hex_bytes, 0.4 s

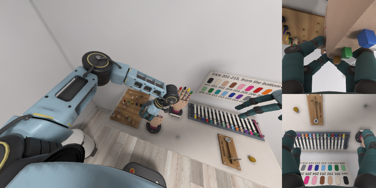R 430 301 160, 0 100 0, -94 0 33, 112, tips 19 -66 131, 19 66 131, -19 66 131, -19 -66 131. L 13 497 278, -53 85 3, -7 -1 -100, 11, tips 18 14 129, 19 -14 131, -19 -5 130, -19 4 130. Base. Camera 617, 0 75 66, 100 0 0

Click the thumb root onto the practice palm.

8008008008008008000008008008008008008008008008008008008008038007F980380F7FED117F799E8D28005A09938005C99AD800A2B9A1800800800
